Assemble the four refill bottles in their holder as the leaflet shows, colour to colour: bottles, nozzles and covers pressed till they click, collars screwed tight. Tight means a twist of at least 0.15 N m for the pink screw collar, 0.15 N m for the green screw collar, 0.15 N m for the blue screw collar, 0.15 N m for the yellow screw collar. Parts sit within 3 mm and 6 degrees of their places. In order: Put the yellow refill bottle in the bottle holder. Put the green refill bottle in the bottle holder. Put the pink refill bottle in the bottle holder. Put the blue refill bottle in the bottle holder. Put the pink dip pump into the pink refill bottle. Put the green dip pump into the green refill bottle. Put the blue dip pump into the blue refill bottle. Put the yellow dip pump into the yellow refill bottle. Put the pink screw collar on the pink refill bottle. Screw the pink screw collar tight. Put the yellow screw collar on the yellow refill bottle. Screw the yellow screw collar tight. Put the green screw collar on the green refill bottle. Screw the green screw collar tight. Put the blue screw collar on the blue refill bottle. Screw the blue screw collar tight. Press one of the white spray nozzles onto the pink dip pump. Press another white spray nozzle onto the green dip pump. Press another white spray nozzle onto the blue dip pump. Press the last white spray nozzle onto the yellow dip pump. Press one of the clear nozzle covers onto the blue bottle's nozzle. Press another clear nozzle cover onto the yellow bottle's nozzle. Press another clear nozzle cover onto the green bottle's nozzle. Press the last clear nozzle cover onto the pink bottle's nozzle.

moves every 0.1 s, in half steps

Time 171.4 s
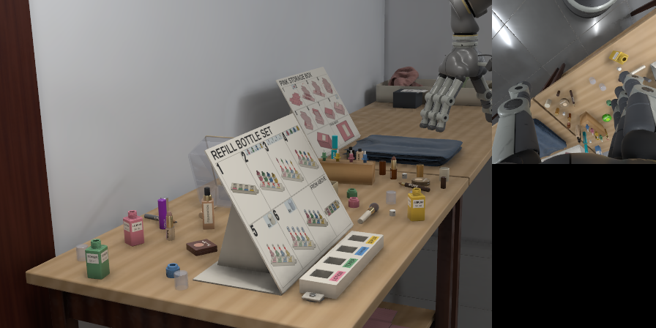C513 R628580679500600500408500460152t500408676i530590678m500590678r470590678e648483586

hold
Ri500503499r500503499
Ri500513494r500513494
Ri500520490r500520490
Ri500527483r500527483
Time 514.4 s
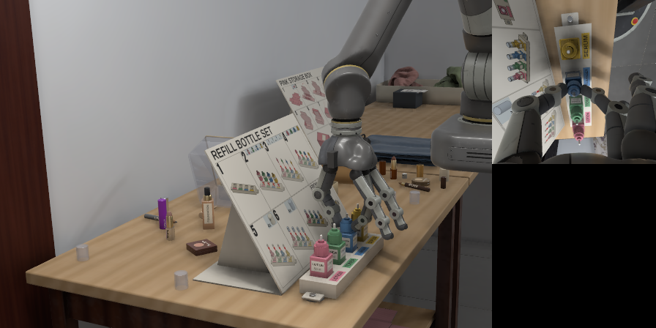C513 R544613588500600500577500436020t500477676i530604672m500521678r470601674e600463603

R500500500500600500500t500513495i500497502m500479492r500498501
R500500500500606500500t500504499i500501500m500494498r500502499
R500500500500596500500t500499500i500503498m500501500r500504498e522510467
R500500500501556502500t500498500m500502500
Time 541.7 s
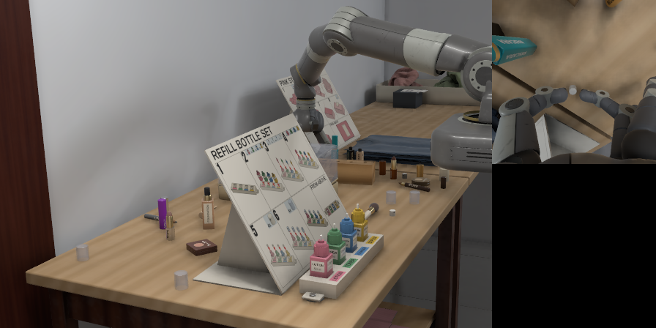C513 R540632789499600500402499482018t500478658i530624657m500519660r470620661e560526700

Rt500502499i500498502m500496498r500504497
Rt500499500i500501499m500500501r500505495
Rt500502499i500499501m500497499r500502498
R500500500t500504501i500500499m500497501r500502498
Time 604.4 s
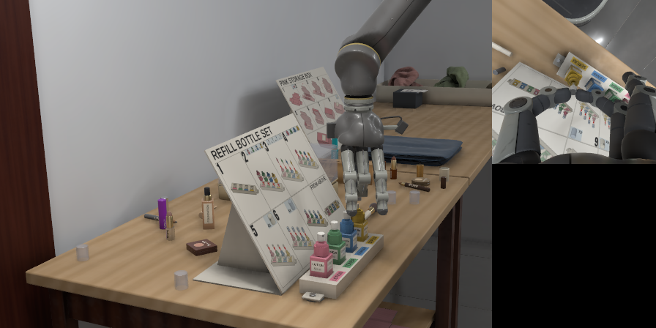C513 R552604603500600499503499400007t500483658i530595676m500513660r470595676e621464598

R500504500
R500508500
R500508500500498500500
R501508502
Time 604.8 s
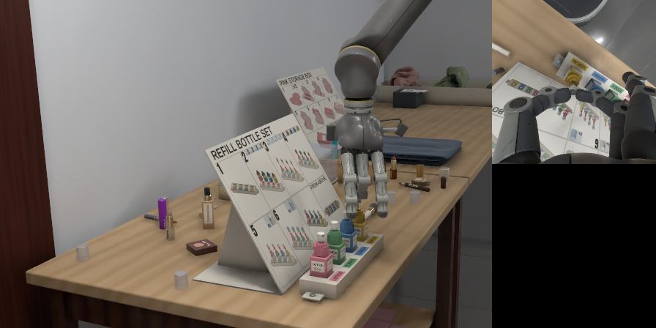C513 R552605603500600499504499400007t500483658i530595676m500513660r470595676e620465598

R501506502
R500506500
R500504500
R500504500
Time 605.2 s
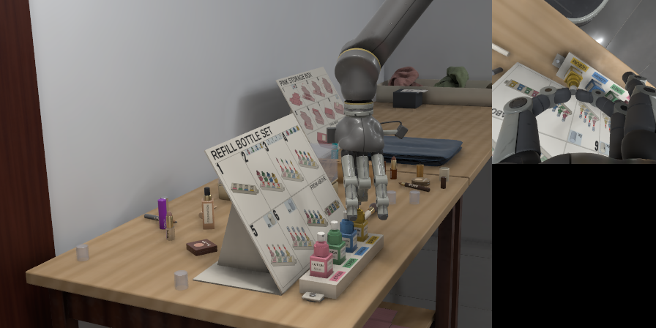C513 R552606603500600499504499400007t500483658i530595676m500513660r470595676e620465598

hold
hold
Rt500507496m500489494
R499504498t500508495m500488493
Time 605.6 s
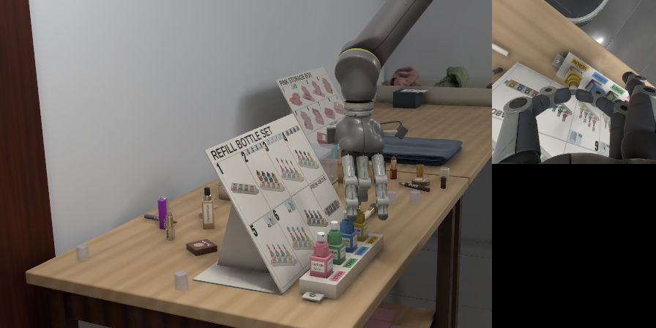C513 R552606603500600499504499400007t500483658i530595676m500513660r470595676e620465598

Rt500509495m500487493
R499508498
R500510500
R500510500
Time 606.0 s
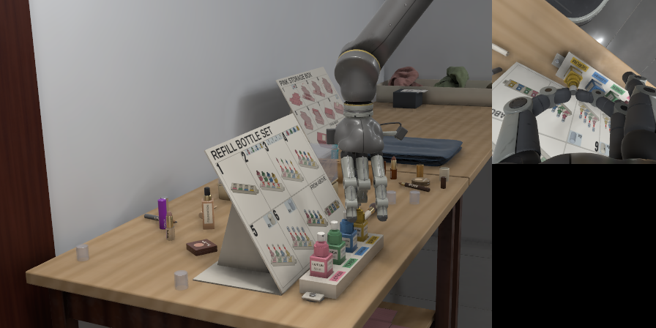C513 R552607603499600499504499400007t500483658i530595676m500513660r470595676e619465598

hold
hold
R500510500t500511494i500501499m500484491r500501500
R500512500t500516490i500503499m500475484r500503499
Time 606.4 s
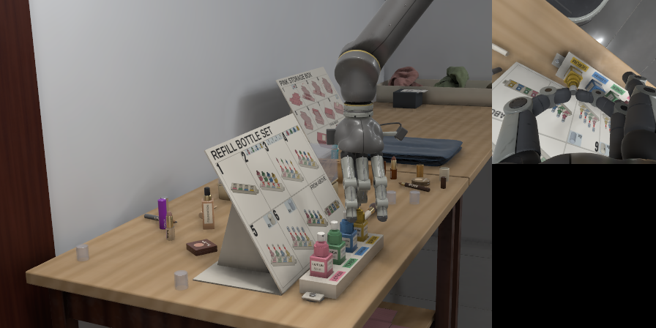C513 R552607603499600499504499400007t500483658i530595676m500513660r470595676e619466598

R500514500t500519488i500502499m500471480r500501499
R500518500i500499500
R500520500r500499501
R502524499m500471479r500499501
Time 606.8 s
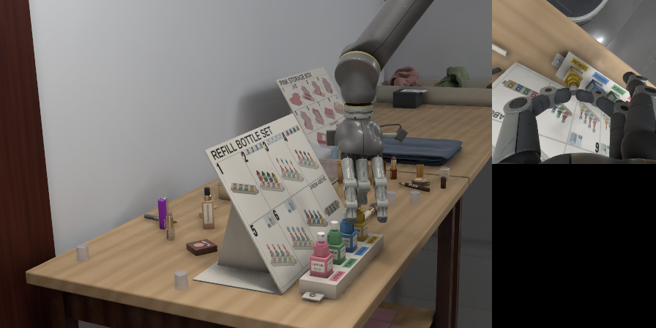C513 R552608603499600499504499400007t500483658i530595676m500513660r470596675e618466598

R502528499
R502530499
hold
hold
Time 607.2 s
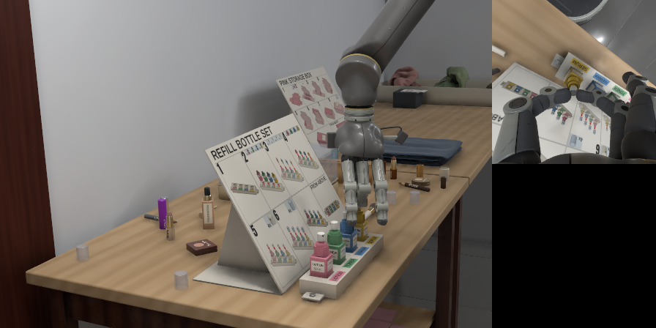C513 R552609603499600499504499400007t500483657i530595676m500514659r470595676e618466598

R500512500t500510495m500483492
R500502500t500500501m500499500
R500500500t500498500m500501500
R500502500t500497500m500503500
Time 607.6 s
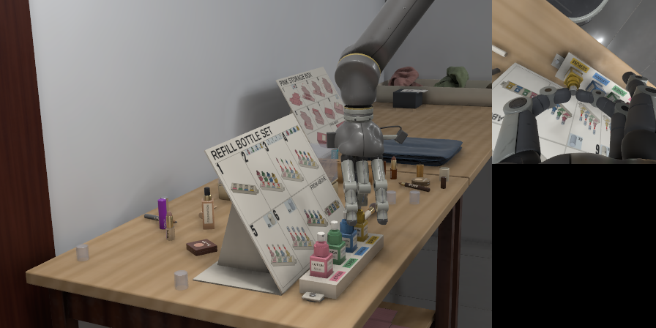C513 R552609603499600499504499400007t500483657i530595676m500513659r470595676e618466598

Rt500495500m500504500
Ri500509496m500506500r500508496
Rt500497500i500516491r500517491
Rt500498500i500517490m500504501r500517490
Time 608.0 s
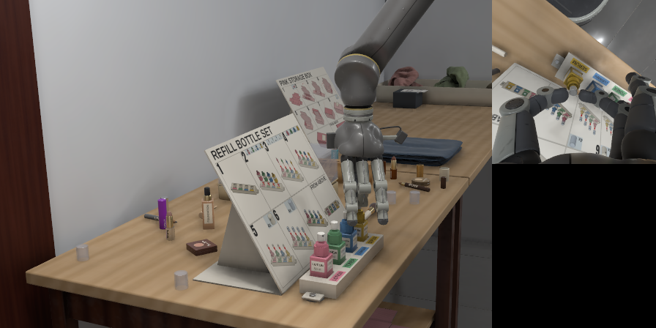C513 R552609603500600499504499400017t500478657i530603672m500519659r470603672e618466598

R500496500i500516489r500516489
R500484500i500512492r500514490
R500470500i500509494r500511492
R500458500i500507495
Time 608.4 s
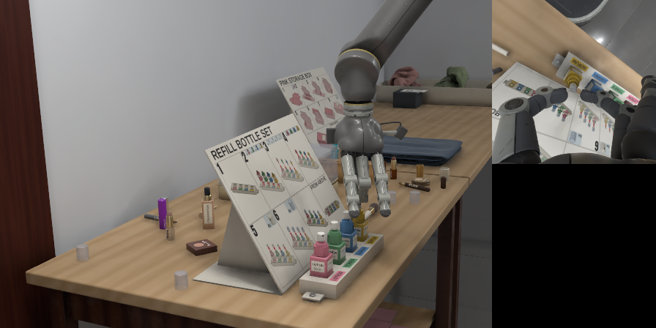C513 R552605603500600499504499400020t500477657i530621660m500521660r470622659e620465599

R500456500r500502498
R501462502i500502498
R500472500r500503497e517492499
R500484500
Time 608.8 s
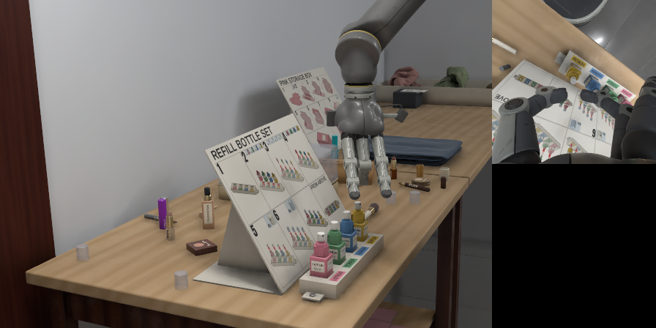C513 R552597603499600499504499400020t500477657i530623659m500521660r470621660e626462600

R500496500i500503497
hold
hold
Rt500499501m500501501
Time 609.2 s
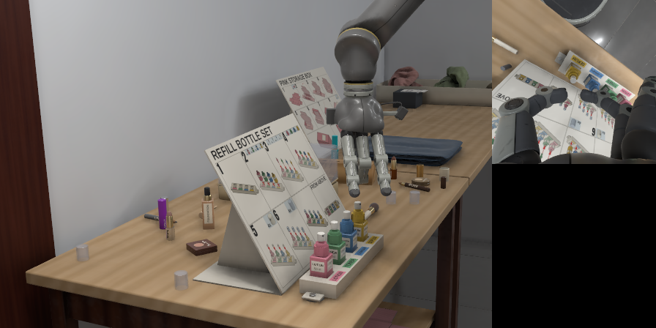C513 R552596603500600499504499400021t500477657i530622659m500521660r470622660e626461600

Rt500490510m500510509
Rt500471520m500532519
Rt500446519m500551518
Rt500445510m500556508
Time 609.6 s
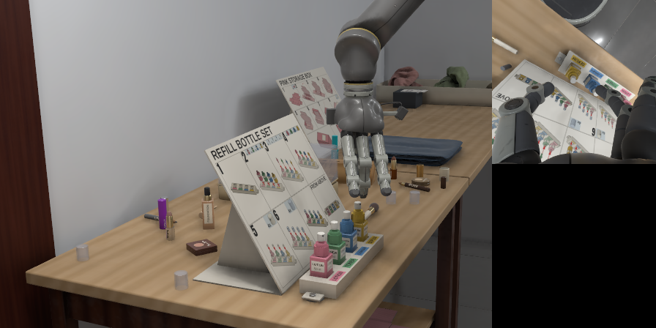C513 R552596603500600499504499400099t500440679i530622659m500562681r470622660e626461600

Rt500458500m500539499
Rt500477496
hold
hold
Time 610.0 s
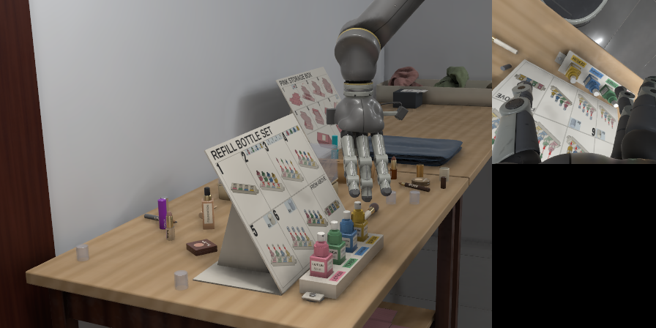C513 R552596603500600499504499400152t500408677i530622659m500590678r470622659e626461600

R502486506500516500500t500504499i500502498m500495500r500503497
R507474515500534500500t500511499m500488499
R516468536500552500500t500510499m500489499
R524468558500564500500t500509499i500503497m500490499r500503497
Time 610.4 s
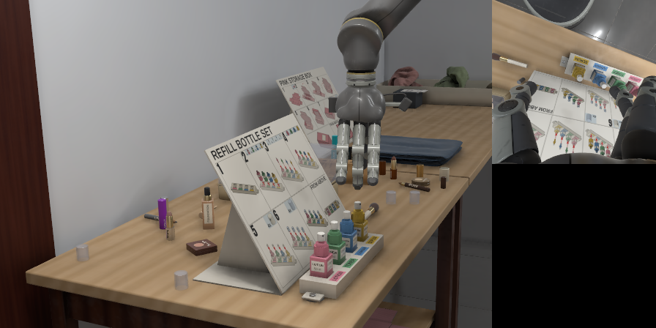C513 R554591609499600499473499404136t500418676i530621660m500578678r470621660e630459602

R530474571497568500500t500508499m500488500
R532482577497570500500t500507499m500488500
R535488583500570500500t500507500m500488500e524488517
R534492586500568500500t500507500m500488500
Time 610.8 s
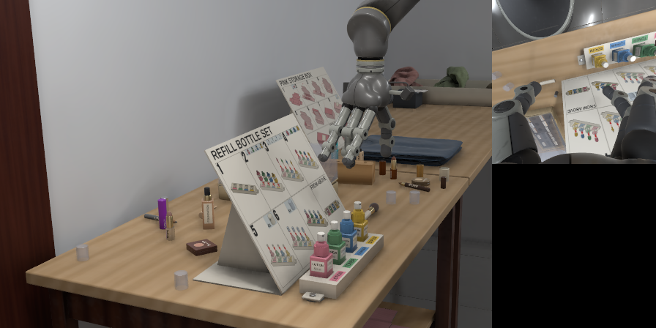C513 R562587626498600498427497432114t500427676i530621660m500564678r470621660e637456607

R536498587500570500500t500508500m500488500
R535500590500570500500t500508500m500488500
R538504590502568499500t500509500m500488500
R538508590502568499500t500509500m500488500
